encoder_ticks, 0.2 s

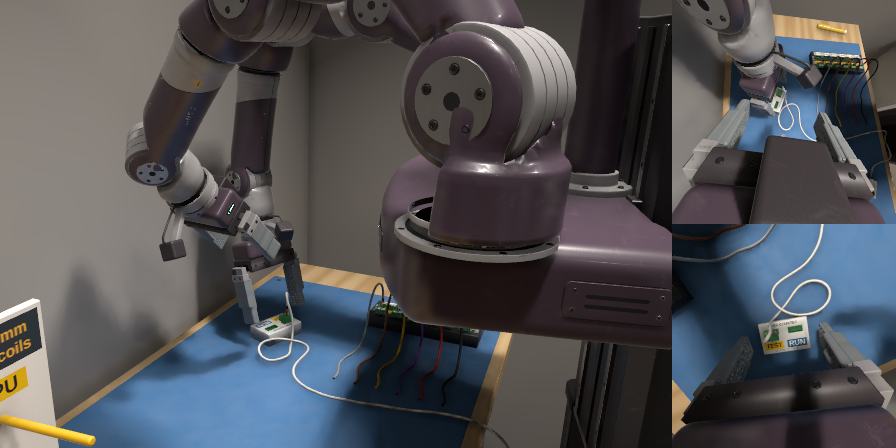R joints 15 58 24 91 12 25 5, 362 -248 52, -25 16 -95, 54 84 0, 94. L joints -28 32 65 43 59 55 -125, 384 -165 194, -30 -64 -71, -92 39 4, 94. Torso joints 884. Base. Camera 87 665 493, 18 -94 -29, -98 -19 2
2217,2703,2319,3078,2190,2335,2110,94,1725,2413,2783,2533,2715,2678,627,94,884,0,0,2048

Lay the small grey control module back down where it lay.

2227,2633,2315,3130,2173,2362,2118,94,1724,2413,2783,2533,2715,2677,627,94,884,0,0,2048
